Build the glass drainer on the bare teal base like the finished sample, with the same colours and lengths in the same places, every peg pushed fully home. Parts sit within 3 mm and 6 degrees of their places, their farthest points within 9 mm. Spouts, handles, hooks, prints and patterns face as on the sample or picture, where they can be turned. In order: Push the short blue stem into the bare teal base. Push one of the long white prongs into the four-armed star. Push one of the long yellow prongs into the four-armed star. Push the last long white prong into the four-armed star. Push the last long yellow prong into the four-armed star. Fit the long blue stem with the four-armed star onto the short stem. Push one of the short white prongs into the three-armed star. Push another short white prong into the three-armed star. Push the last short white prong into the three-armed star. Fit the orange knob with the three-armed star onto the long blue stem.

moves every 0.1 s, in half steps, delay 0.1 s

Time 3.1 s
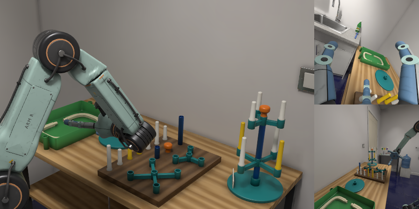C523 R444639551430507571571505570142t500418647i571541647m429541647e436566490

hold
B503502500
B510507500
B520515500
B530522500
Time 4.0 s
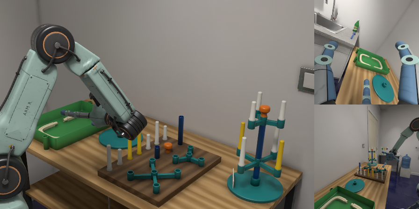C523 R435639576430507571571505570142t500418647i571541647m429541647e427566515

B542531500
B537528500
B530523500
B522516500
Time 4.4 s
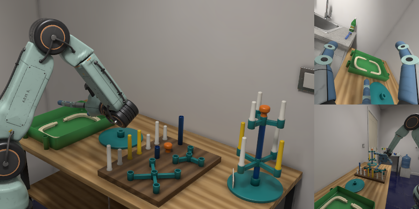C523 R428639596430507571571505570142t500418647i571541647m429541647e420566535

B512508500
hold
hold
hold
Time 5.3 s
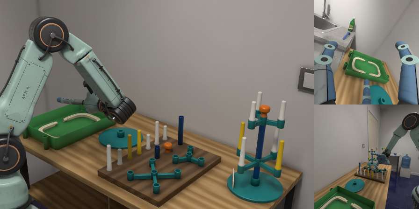C523 R427639599430507571571505570142t500418647i571541647m429541647e419566538

R505510498494490490500t500512500i490494500m510494500
R508518498488486484500t500511500i490495500m510495500
R513524498486482481500t500507499i491495499m509495499
R518524496486480476500t500506500i491495500m509495500
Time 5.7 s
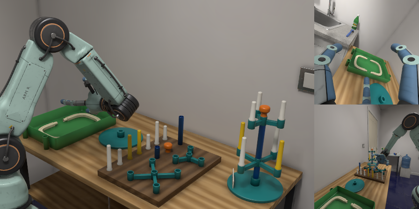C523 R429642598426517564566504575123t500431647i560535647m440535647e420567539

R523526495485480473500t500505500i491494500m509494500
R527524492483480472500t500506500i490494500m510494500
R532524492483482472500t500507500i490494500m510494500
R536522493484484471500t500508500i490495500m510495500
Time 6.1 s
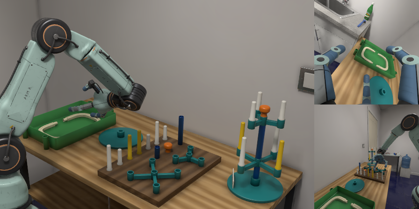C523 R434648597422539549554502584101t500438647i549528647m451528647e421568541

R541520493484484471500t500508500i490494500m510494500
R545518493485484469500t500508500i490494500m510494500
R550516493485486469500t500508500i490494500m510494500
R554512493485488469500t500508500i489494500m511494500
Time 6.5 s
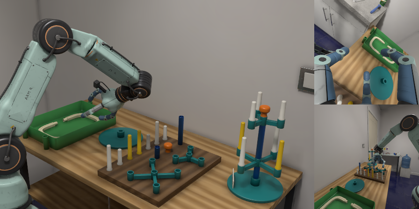C523 R443653594428561534544501590076t500448647i537521647m463521647e421569542

R558508493486488467500t500511500i489494500m511494500
R560504494487488465500t500512500i494496500m506496500
R561500497487490465500t500512500i495497500m505497500
R565498497489490466500t500512500i497498500m503498500
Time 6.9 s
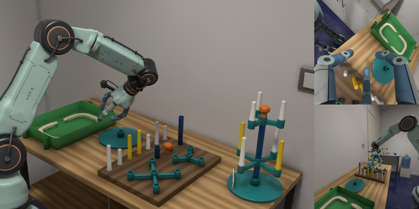C523 R457655593443579521536501593052t500460647i527515647m473515647e422569543

R570496497487490465500t500503499i495497498m505497498
R571496500487492465500t500510497i484491494m516491494
R571498503490492465500t500504499i496498499m504498499
R574502502493492464500t500513497i487493495m513493495
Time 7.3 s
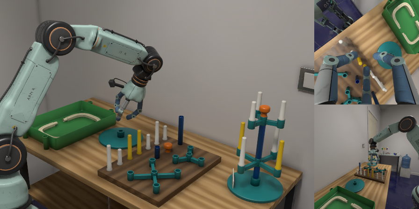C523 R473655592464593510529501596031t500471645i518510644m482510644e423571545

R574508502493494464500t500500502i508505503m492505503
R571524503492494466500
R568540505492496466500
R552560506494496474500
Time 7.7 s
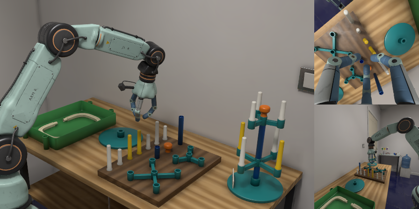C523 R489658592488599503524500597034t500473647i521512646m479512646e425573547

R535574503496498482500
R518566501499500490500
R506546501
R498524499
